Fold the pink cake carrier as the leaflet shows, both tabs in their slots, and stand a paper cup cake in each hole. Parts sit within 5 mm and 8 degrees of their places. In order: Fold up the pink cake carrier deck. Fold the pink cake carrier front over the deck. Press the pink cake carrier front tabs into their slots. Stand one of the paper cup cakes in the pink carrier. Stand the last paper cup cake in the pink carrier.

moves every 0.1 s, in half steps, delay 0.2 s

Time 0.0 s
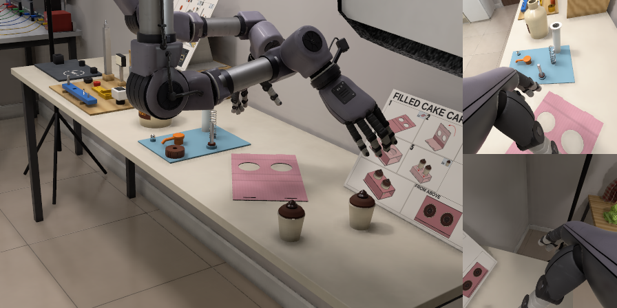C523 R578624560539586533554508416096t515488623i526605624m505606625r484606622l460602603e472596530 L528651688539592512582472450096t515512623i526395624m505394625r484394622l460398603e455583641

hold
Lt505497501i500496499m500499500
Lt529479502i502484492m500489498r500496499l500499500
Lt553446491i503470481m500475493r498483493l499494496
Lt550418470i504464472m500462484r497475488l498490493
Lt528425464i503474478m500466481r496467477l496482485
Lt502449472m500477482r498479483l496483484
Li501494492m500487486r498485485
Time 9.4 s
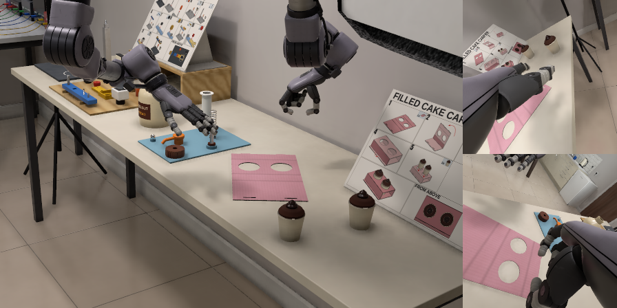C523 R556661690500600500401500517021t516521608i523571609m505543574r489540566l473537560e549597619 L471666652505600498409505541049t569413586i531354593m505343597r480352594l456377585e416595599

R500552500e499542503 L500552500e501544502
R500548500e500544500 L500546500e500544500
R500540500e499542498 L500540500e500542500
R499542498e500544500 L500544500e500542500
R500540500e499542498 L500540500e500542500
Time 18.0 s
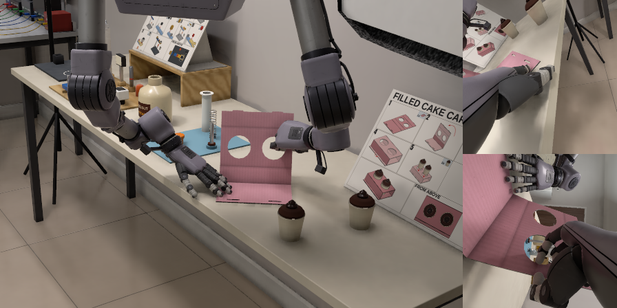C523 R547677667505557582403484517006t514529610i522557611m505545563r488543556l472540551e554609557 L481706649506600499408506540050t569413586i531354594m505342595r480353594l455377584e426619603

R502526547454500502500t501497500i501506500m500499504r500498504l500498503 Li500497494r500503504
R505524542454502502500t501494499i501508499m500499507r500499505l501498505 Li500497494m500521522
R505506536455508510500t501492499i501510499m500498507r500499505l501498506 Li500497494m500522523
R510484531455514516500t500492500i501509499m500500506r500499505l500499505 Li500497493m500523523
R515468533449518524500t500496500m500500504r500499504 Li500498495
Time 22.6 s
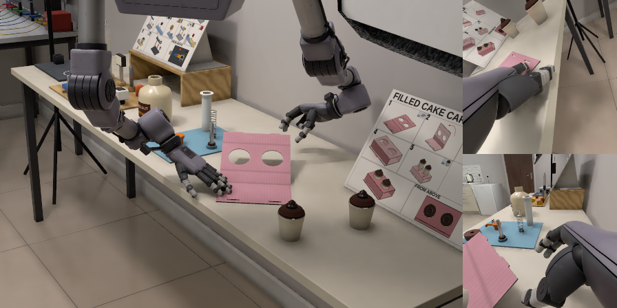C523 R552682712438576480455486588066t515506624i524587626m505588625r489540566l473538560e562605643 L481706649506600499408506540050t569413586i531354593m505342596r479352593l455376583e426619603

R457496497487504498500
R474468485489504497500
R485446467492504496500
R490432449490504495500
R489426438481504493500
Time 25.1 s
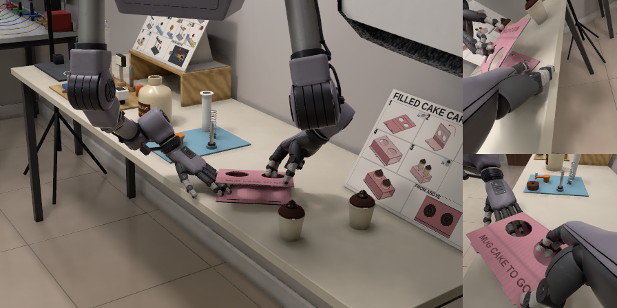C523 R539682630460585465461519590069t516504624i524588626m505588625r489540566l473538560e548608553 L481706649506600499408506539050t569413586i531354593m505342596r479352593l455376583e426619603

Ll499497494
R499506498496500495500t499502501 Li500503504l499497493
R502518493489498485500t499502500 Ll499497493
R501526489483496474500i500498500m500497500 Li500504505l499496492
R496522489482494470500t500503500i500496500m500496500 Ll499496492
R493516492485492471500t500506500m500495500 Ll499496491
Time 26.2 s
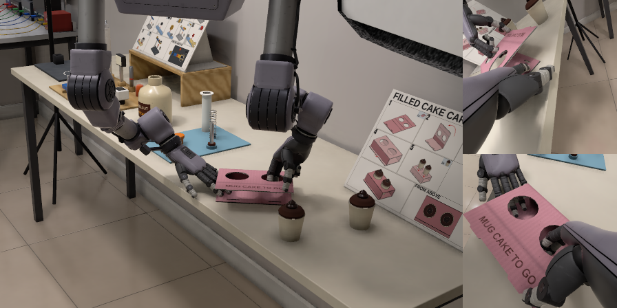C523 R539688626486585449465544583056t515510625i524582626m505580625r489540566l473538560e524613562 L481706649506600499408506539050t569413586i531354594m505342596r479351593l454372577e426619603

R500512494517498507500t500504500i500501500m500497500 Ll500499495
R501514496524500511500t500504500m500498500 Li499505506
R501516496529500512500t500505500m500497500 Ll499497495
R501518497535500512500m500498500 Ll499497496
R500516500537502511500t499505500i500500499m500496500 Lr500501502l499497497
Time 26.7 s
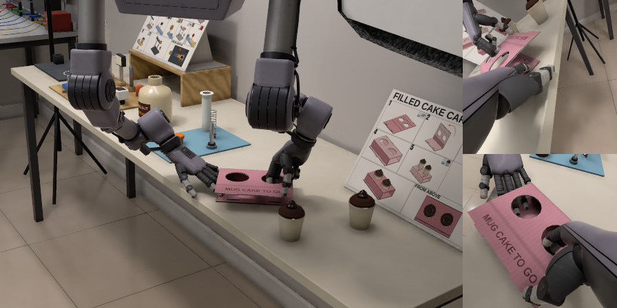C523 R539690626483590460463532587052t516512625i524583626m505576625r489540566l473538560e530610554 L481707649505600498408506539050t569413586i531354593m505341595r479351592l455374577e426619603

R499514503537504511500
R497512505535504510500t499508500m500497500 Li499505507r500502502l500498498
R498506507528504508500t500507500i500499501m500499500 Lr500501500
R496502508521504508500t501516498i499492500m500494498r500500499l500500499 Ll500499500
R496500508515504508500t502534492i499483499m500486495r500500497l500500497 Lm500528526
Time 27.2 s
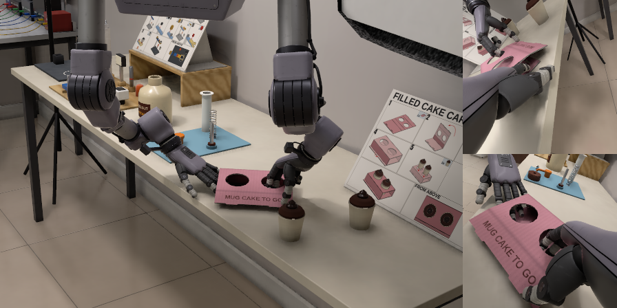C523 R539694627476596487464503593052t515511625i524584625m505571625r489540566l473538560e539605547 L481707649506600498408506539050t569413586i531354594m505342596r480352594l454372576e426619603

R497496509512504505500t504549483i498475496m500480491 Li499504505m500528525r500500499l500502503
R497494509509504503500m500485493r500500497 Lm500527525r500500498l501502504
R495492510509504503500t502541482i498475494m500483493r500500497l500500498 Lm500527524r500499497l501503504
R493490513509504503500t502537484m500487496l500500498 Lm500526523r500499496
R493490511509504503500t502534485i498479495m500486496r500500497l500500498 Li500502503m500525523r500498495l500501501
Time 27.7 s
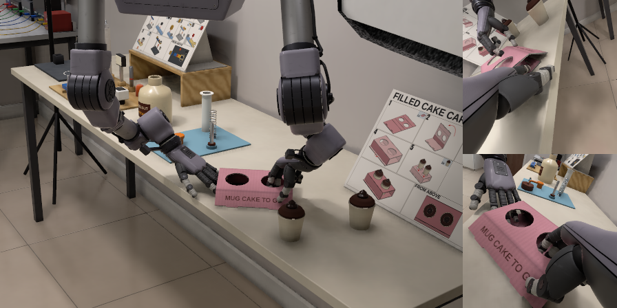C523 R539693628472596496467494594024t518527622i523575625m505559620r489540563l473538557e541603545 L481706649506600498408507539049t569413586i530355596m505343598r480354596l455374580e426619603

R495488510508504504500t503525491i499486497m500490498r500501497l500500498 Li500502502r500498496
R495488510508504504500t503518495i499491499m500493499l500501498 Lr500497497l500500501
R496490508t502510498i500496500m500497500r500501497l500501498 Li500501501l500500501
R498496501507500502500t500498501i500501501m500502501l500501498 Li500500499r500500501
Rt500494502i500503501m500503501r500501498l500501498 Li500499499r500501502
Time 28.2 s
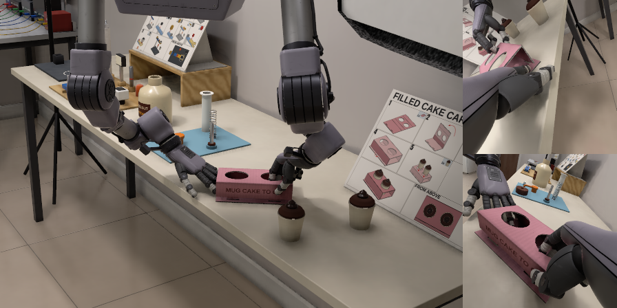C523 R538691631471596502471489595004t517539621i522564624m505552621r488541558l473538554e541602544 L481706649506600498408506539049t569413586i530355595m505343597r479351591l455375582e426619603

Rt499494501i500503500m500503501l500501498 Li500499498l500500499
Rt499496501i500503500m500502501r500501500 Li500498498
Rt499497501i500503501m500502501r500500501l500500501 Li500501500m500526524
Rt498498500i500502500m500503501r500500503l500499502 Li500500499
Rt498498500i500501500m500503501r500499503l500499503
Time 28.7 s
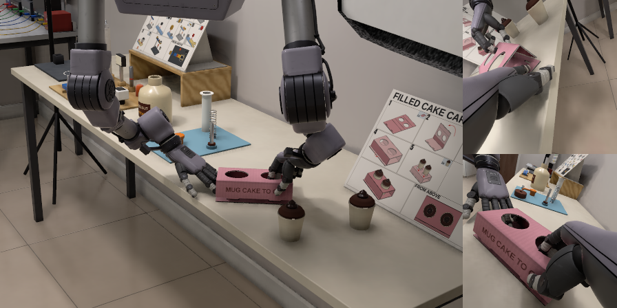C523 R538690631470595504471487595020t517529623i523570625m505557623r488542556l472540551e542602543 L481706649506600499408506539050t569413586i531354593m505342597r479351593l456377584e426619603

Rr500499504l500499503 Li500501501m500527524
Rr500499503l500499503 Li500501502
Rt499502500 Lm500527525
Rt500506499i500499500m500499500
Rt500510498i500497500m500497499r500500499l500501499 Li500500501
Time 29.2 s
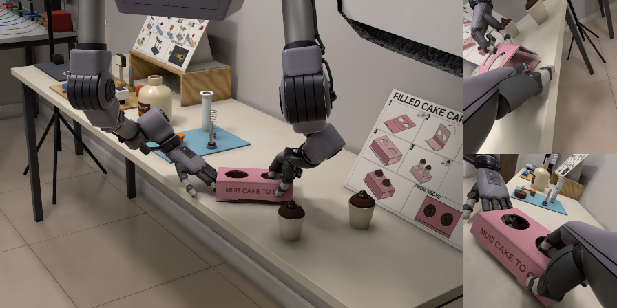C523 R538690631470595504471487595026t517525624i523572625m505560624r489541561l473538555e542602543 L481706649506600499408506539050t569413586i531354593m505342596r479352593l456377585e426619603

Rt501514496i500494499m500495498r500501498l500501498 Lm500528525
R498498501t501514497m500495498r500500497
Rt501513497i499492499m500495499r500501497l500501498 Li500500499
Rm500496499l500501498 Lm500527525
Rt501509498r500501498l500501498 Li500498498
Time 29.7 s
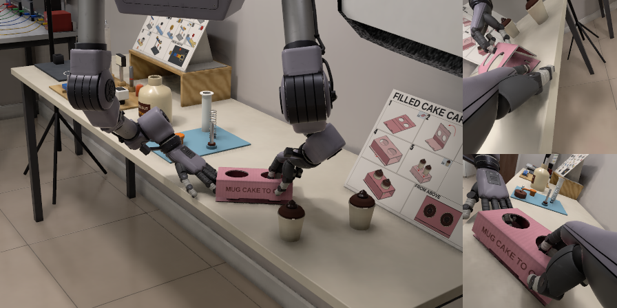C523 R538690631470595504471487595018t517531623i523571625m505556623r488541559l473539554e542602543 L481706649506600499408506539049t569413586i531354594m505342597r479351593l456377585e426619603

Rt500505499i500496499m500498500r500501498l500501498 Li500497496
Rt500503500i500498500m500500501 Li500498497
Rt500502500i500499500m500501501 Li500501501m500527525
Rt500501500r500499502l500499501
Rt500501500i500499500r500499503l500499502
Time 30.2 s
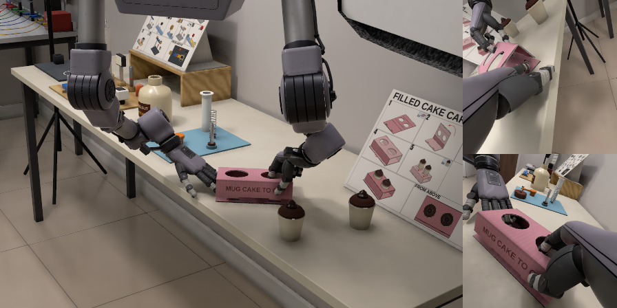C523 R538690631470595504471487595017t517530624i522569625m505556624r488543556l472540551e542602543 L481706649506600499408506539051t569413586i531352591m505342596r479351593l456377585e426619603

Rt499500500m500501500r500499504l500498503
Rr500499504l500499503
Rt499500500i500499500l500499503
Rr500499503l500499503
hold
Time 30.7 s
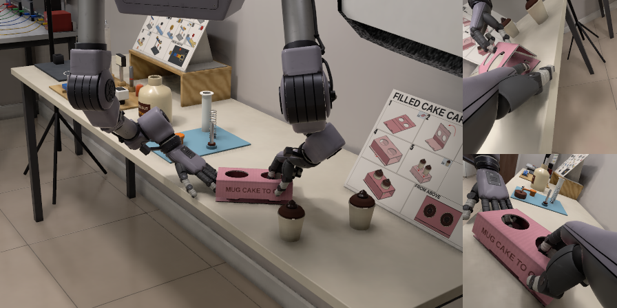C523 R538690631470595504471487595021t517528625i523570626m505557625r488541561l473539555e542602543 L481706649506600499408506539050t569413586i531353592m505342596r479351593l456377585e426619603

Rr500500502
Rl500500501
Rr500500501 Li500501501
R499504503511498503500t499501499
R500510506523498507500
R502512508521498506500r500500501l500500501
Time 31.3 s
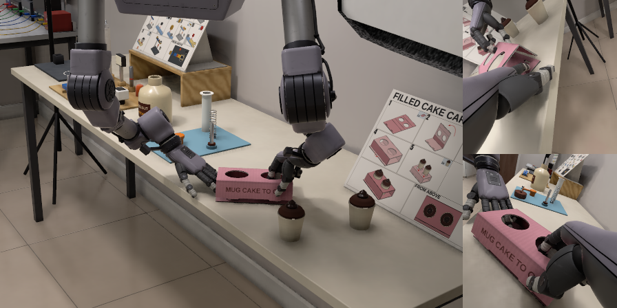C523 R538690631470595505471486595023t516526625i523571626m505557625r489541564l473538558e543602543 L481706649506600499408506539050t569413586i531353593m505342596r479351593l456377585e426619603

R502514506 Li500501502
R501514502
R501514502t499504499
R501510502t499506499i500498499m500499500r500500499l500500499 Li500501501
Rt499507499r500500498l500500498
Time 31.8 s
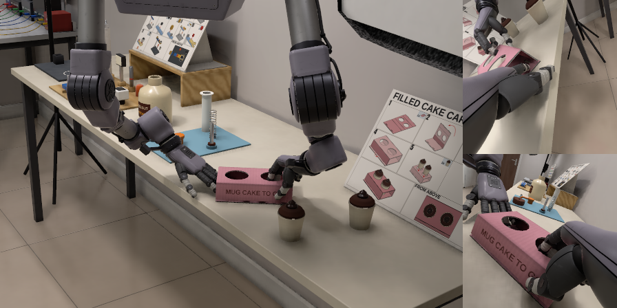C523 R538693632467593514471475592024t517525624i523571626m505557625r489540565l473538558e547602545 L481706649506600499408506539050t569413586i531354593m505342596r479351593l456377585e426619603

Rt499511498i500497499m500497499r500500497
Rt499513497i500495499m500496498l500500498
Rt499515496r500500497l500500498 Lm500526525
Rt500520495i499492499m500495498l500500498
R500504500t500521494i499491499m500495498r500500497l500500498
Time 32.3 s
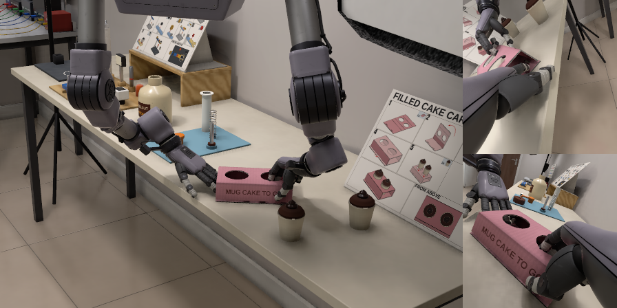C523 R538694632467593514470475592021t518527624i523570625m505555624r489541562l473538556e547602545 L481706649506600499408506539050t569413586i531354593m505342596r479351593l456377585e426619603

Rr500501497l500501498 Lm500527525
R500504500501500502500t501520494i499492499m500496499l500501498
R499504504i499493498m500496499r500501497l500501498
Rt502518494i499492498m500496499l500501498 Lm500528525
R499504504t502518494r500501498 Lm500528525
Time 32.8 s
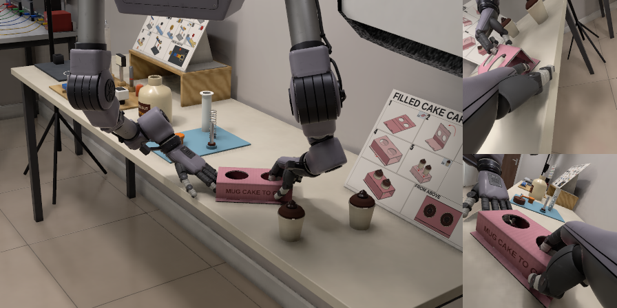C523 R538694632467593515470475592011t516533623i522566625m505552623r488542558l473539553e547603545 L481706649506600499408506539050t569413586i531354593m505342596r479351593l456377585e426619603

R502504506l500501499
R500504506t502519493i500495499m500498500 Li500501502
R500504506
R500504506t501518494
R500504508 Lm500527525
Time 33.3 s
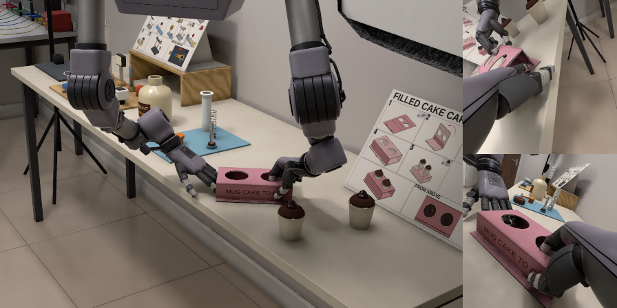C523 R538694633467593515470475592010t517532624i522564624m505551623r488543557l472540551e546603545 L481706649506600499408506539050t569413586i531354594m505342597r479351593l456377584e426619603

Rt501516495i500497500m500499500
Rt501515495i500498500m500501500 Li500501501
Rt501514496 Lm500527525
Rt501512496i500499499m500501500 Li500500499
Rt501511497i500499500 Li500500499
R500508506t500512496
R500510506t501518494i500496499m500496498 Li500499499
Rt501520493i500495498m500495497 Li500498498
Rt499516495i499493498
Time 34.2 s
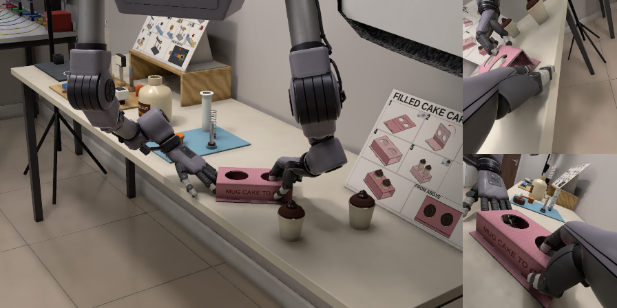C523 R538694633467593515470475592012t517531624i522565625m505552624r488543556l472540551e547603545 L481706649506600499408506539049t569413586i531355595m505343597r479351593l455377584e426619603

R500502506t499517494 Li500498497
R500496506t500518494
R500494506 Lm500528525
Li500499499
Rt501516495 Li500501500
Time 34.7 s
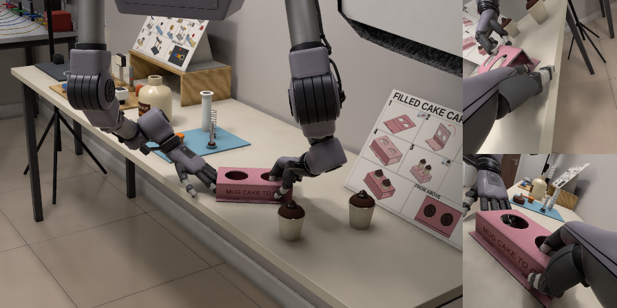C523 R538694633467593514470475592009t517532624i522563624m505550622r488543556l472540551e546603545 L481706649506600499408506539050t569413586i531353592m505342596r479351593l455377584e426619603

Rt501515495i500495499m500497499
Rt501514496i500496499
Rm500498499
Rt501512496i500496499 Li500500501
R500494500i500497499m500498499
Rt501511497
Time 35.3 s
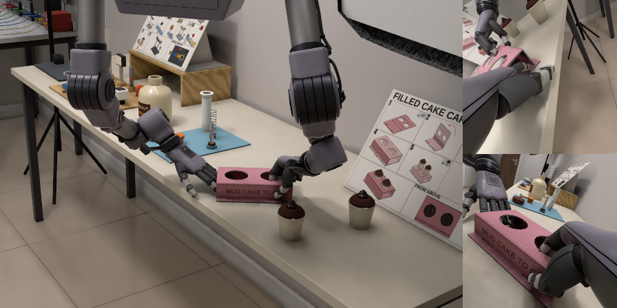C523 R538693634466593514470475592010t516532624i522563624m505551623r488543556l472540551e546603546 L481706649506600499408506539050t569413586i531354593m505342597r479351593l455377584e426619603

Rt502512496
Rt502514496i500495499m500497499
Rt502515496 Lm500527525
R500500500t501509498i500497500m500498499 L492518494503500518500i500499500
R500504500t500501500i500499500m500499500 L493514492503494516500
R500506500t500499500i500501500m500500499 L495510491502492514500
Rm500501500 L496504495501494510500
R499504498t500499500i500501500m500501500 L489498499500498506500
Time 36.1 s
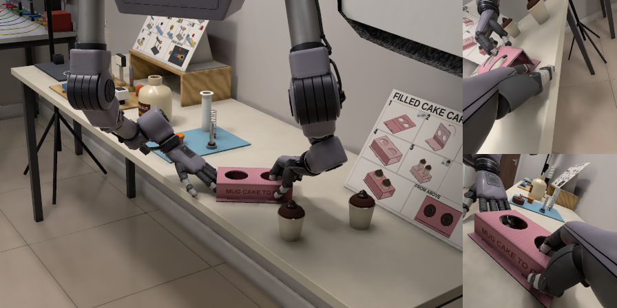C523 R538694634466593514470475592012t517531624i522564625m505551623r488543556l472540551e547603546 L481706648506600498407506536049t569413586i531354593m505344598r479351593l455377584e426618602

Ri500501500m500502500 L473496502502500506500m500523519
Rt499498500i500501500 L454496502m500520517
Rt499495499i501506499m500507500r500499501l500499501 L435500499m500515512
R497502499t499491499i501510500m500515501r500499502l500499504 L428496497m500512509
R498494501t499489500i501513501m500520502r500498505 L430480499m500504503
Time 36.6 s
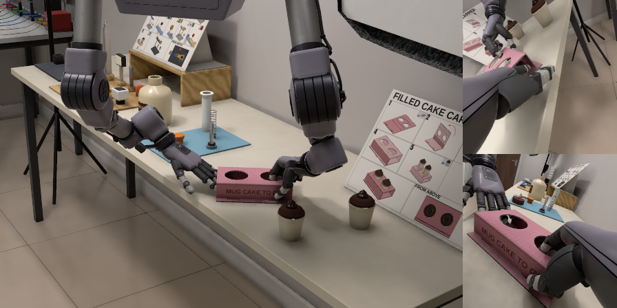C523 R538694634467593515470474592016t516529624i522566625m505554623r488543556l472540551e547603546 L476703648508600498407508535044t569413586i531354594m505353609r479352593l455376584e420618600

R499484504t499489501i501513501m500519502r500498509l500499505 L445458498m500499500
R504472505m500512501r500499507l500499504 L464434499m500491493
R508462506t500501500i500499500m500502500r500499505l500499504 L479420500m500486487
R514452506t500499500i500501500m500502500 L487420500m500488487
R522446510501498497500t500498500m500502500 L494424502m500492490
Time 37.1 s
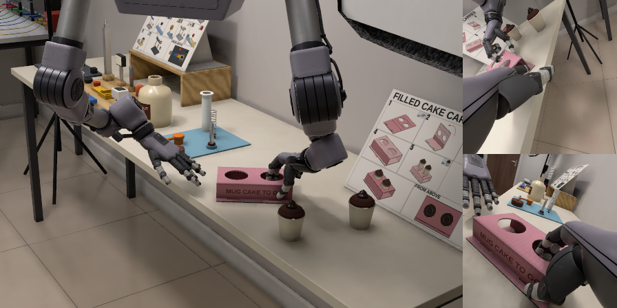C523 R538689634466593515470475592050t515515625i524583625m505578625r489541565l473538557e548601544 L462693648505600499406505535044t569413586i531354594m505354610r479352593l455376584e407614596

R528444510501496491500t500493500i501507500m500507500 L499440503m500496495
R538440513503494484500t500491500i501509500m500509500 L501462504
R547432517506490479500t500490500i501510500m500511500 L499484503
R563434522508486470500t500489500i501511500m500511500
R578456528508482464500t500492500i501507500m500508500 L502500499
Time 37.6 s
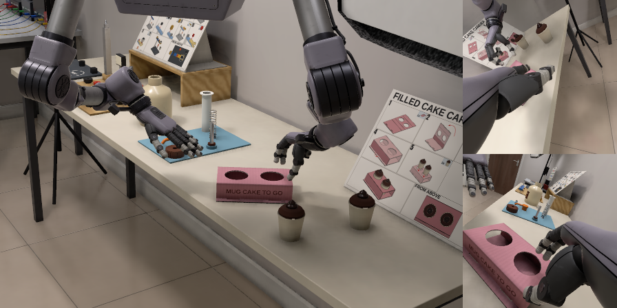C523 R546674637473595515465476591063t515509625i524589626m505585625r489540566l473538559e560593539 L460678649505600499406505535049t569413586i531354594m505343598r479352593l455376583e402612594

R588478533510480459500i500502500
R595492535511478455500i500498500
R597496535510478453500i500497500
R597498535510478453500
R592498532512478457500
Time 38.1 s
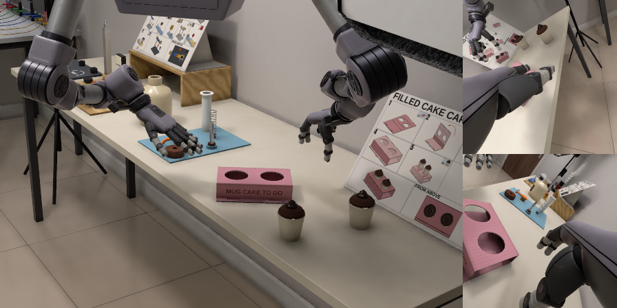C523 R569666645504598521443485581080t515499625i525595626m505594625r489540566l473538559e578587544 L461678649505600498406505535049t569413586i531354594m505343598r479352593l455376583e402612594

R577500524510482463500
R553500517506488473500
R526502509
R507502502
hold
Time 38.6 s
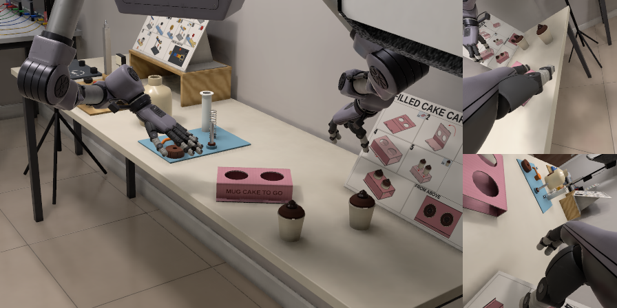C523 R589665652529590531429499570080t515499625i525594626m505594625r489540566l473538559e586586549 L461678649505600498406505535049t569413586i531354594m505343598r479352593l455376583e402612594

hold
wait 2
R500502500
R500504500
hold
hold
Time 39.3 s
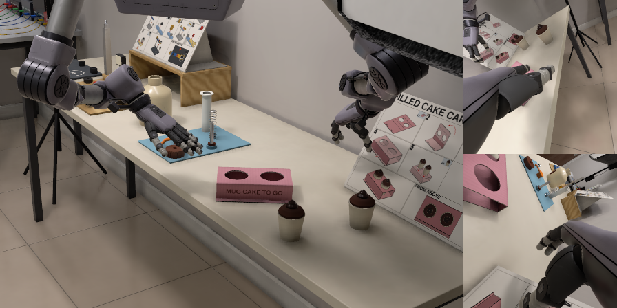C523 R589666652530590531429500570080t515499625i525594626m505594625r489540566l473538559e585586549 L461678649505600498406505535049t569413586i531354594m505343598r479352593l455376583e402612594

hold
B498501499
B492505497
B482510493
B471516488
B461522484
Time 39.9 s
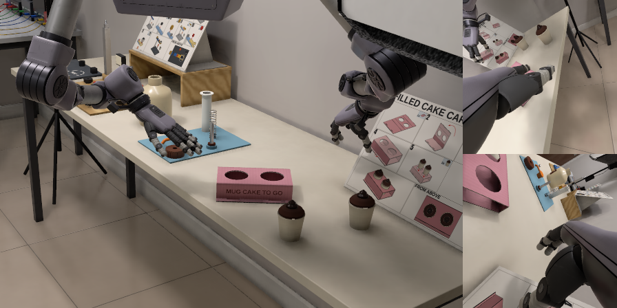C523 R588666649530590531429500571080t515499625i525594626m505594625r489540566l473538559e582586546 L459678647505600499407505536049t569413586i531354594m505343598r479352593l455376583e400612592

B453527481
B446531478
B444533477
B442534477
B443533477
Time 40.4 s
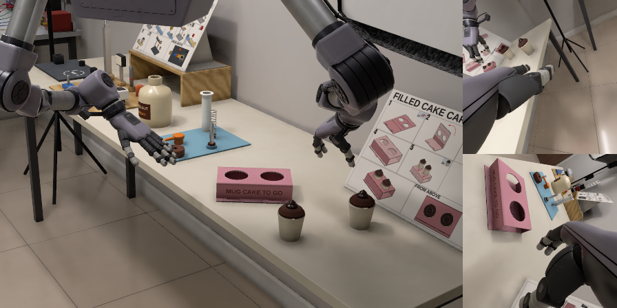C523 R570666620532590528435500576080t515499625i525594626m505594625r489540566l473538559e557586518 L441678627504600498410505542049t569413586i531354594m505343598r479352593l455376583e379612577

B445531477
B451528480
B457525483
B467519487
B477513490
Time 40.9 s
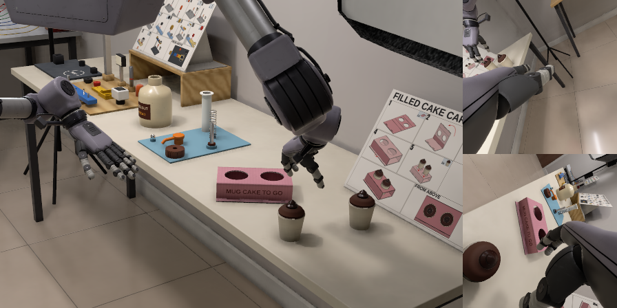C523 R548666591534590526441500580080t515499625i525594626m505594625r489540566l473538559e528586491 L420678608504600498413505549049t569413586i531354594m505343598r479352593l455376583e354612563

B487507494
hold
hold
hold
hold
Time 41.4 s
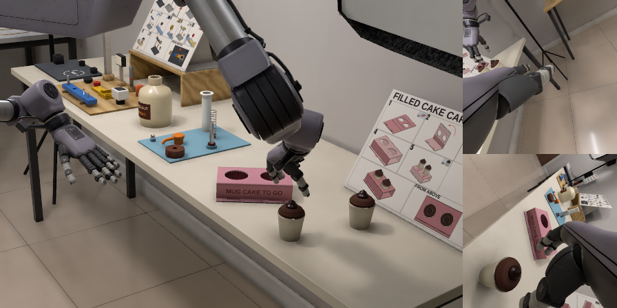C523 R543666585535590525442500582080t515499625i525594626m505594625r489540566l473538559e520586484 L415678604504600498414505551049t569413586i531354594m505343598r479352593l455376583e348612560

hold
hold
hold
R501530497
R503558495t500501500i500499500m500499500
R499566498t500504500m500498500r500500499
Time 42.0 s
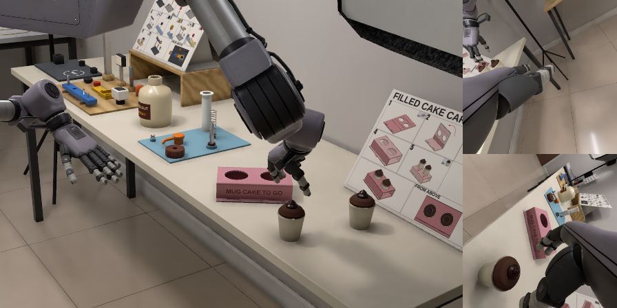C523 R543666585535590525442500581080t515499625i525594626m505594625r489540566l473538559e519588485 L415678604504600498414505551049t569413586i531354594m505343598r479352593l455376583e348612560

R497560499t500501500r500500499
R500550500t500503500i500497500m500497500r500501500
R500540500t500504500i500498500r500500499
R500526500t500501500i500499500m500499500r500500501
R500516500t500503500i500498500m500496500
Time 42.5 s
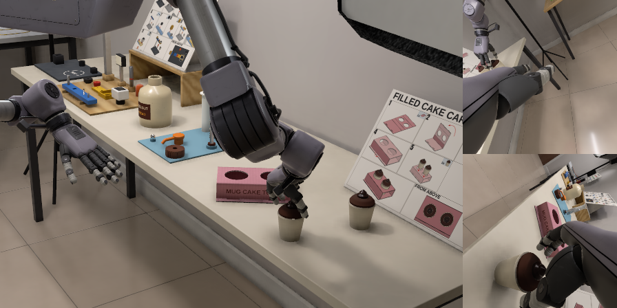C523 R543682584535590525442499582074t515502625i525592626m505592625r489540566l473538559e510599491 L415678604504600498414505551049t569413586i531354594m505343598r479352593l455376583e348612560

Rt500505500i499494500m500493500r500500501
Rt500509500i499491500m500490500
Rt500504500i499490500m500495500
Rt500499500i500496500m500499500
Rt500501500i500501500m500499500
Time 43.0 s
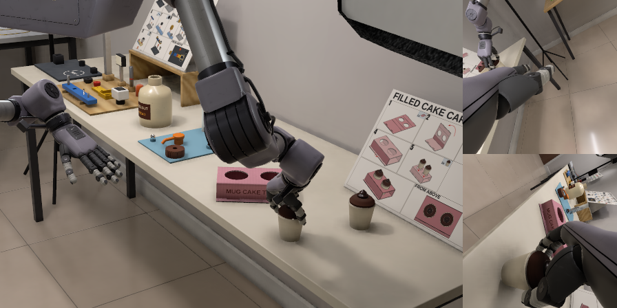C523 R543685584535590525442500582060t515509625i524584626m505584625r489540566l473538559e509600492 L415678604504600498414505551049t569413586i531354594m505343598r479352593l455376583e348612560

R500496500t500507500i500500499m500497500r500500498l500500499
R500484500t501513499i500497499m500495499r500500497l500500497
R497468505i500494500m500494499
R491444519499498498500t500512499i499493500m500492499r500500497
R480426538500494500500i499492500r500500497l500500498
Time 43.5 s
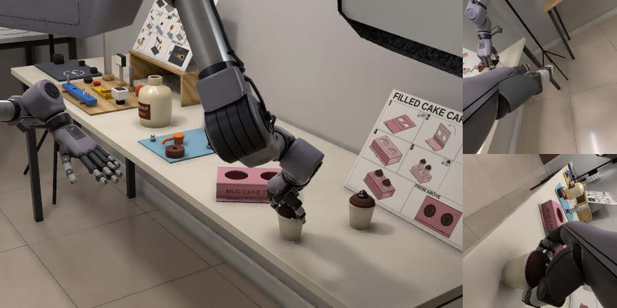C523 R543682584535590525442500582059t515510624i524584625m505584625r489540564l473538557e510599490 L415678604504600498414505551049t569413586i531354594m505343598r479352593l455376583e348612560

R470426558500492500500l500500498
R464444572500492500500i500494500r500500497l500500498
R456470587500490500500l500501498
R452492595500488500500
R448504602500488500500r500501497l500501498
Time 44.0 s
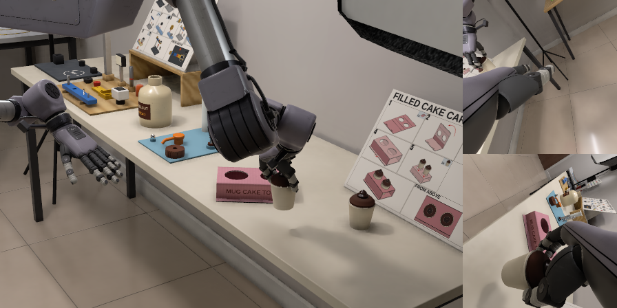C523 R536667597534590527438500578058t515509624i524583625m505583626r489540560l473538554e506605497 L415678604504600498414505551049t569413586i531354594m505343598r479352593l455376583e348612560

R446506603500488500500
R446506603500486500500
R448504602500488500500r500501499l500501499
R448504602501488502500
R449504598501488502500
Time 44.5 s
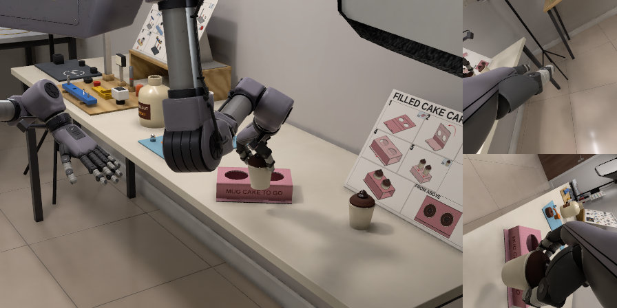C523 R522668624531590530429501570058t515509624i524583625m505583626r488541557l473539552e484621529 L415678604504600498414505551049t569413586i531354594m505343598r479352593l455376583e348612560

R460504580500490500500
R469502560500492500500
R481502533
hold
hold
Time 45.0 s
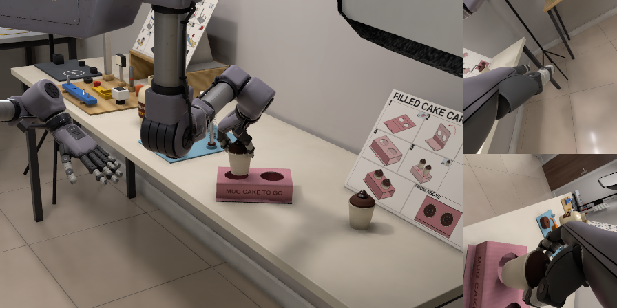C523 R511669645527590533423500564058t515509624i524583625m505583626r488542556l472540551e475622550 L415678604504600498414505551049t569413586i531354594m505343598r479352593l455376583e348612560

hold
hold
hold
R503500501
hold
R503498501
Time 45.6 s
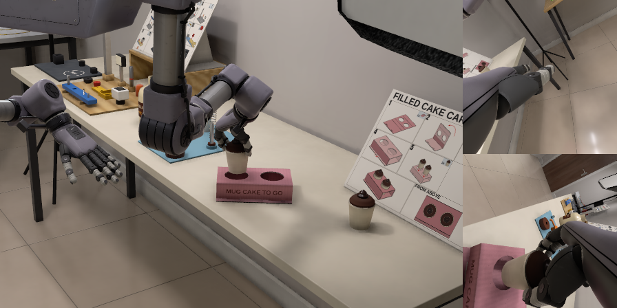C523 R511669645527590533423500564058t515509624i524583625m505583626r488542556l472540551e475622550 L415678604504600498414505551049t569413586i531354594m505343598r479352593l455376583e348612560

hold
hold
hold
R496514499
R493530498
R493544498
